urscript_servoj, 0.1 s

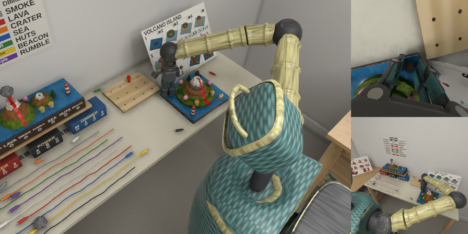R joints 123 61 45 109 99 71 -12, 690 -405 49, 1 -1 -100, 79 -62 2, 34. Torso joints 579. Base. Camera -32 503 1204, 38 -53 -76, -76 -64 6
servoj([2.1410, 1.0665, 0.7867, 1.8953, 1.7283, 1.2366, -0.2071])
rq_move(178)
set_torso([0.579])
set_base([0.000, 0.000, 0.0000])

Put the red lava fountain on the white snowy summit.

servoj([2.1605, 1.0716, 0.8217, 1.8901, 1.7498, 1.2863, -0.2146])
set_torso([0.580])
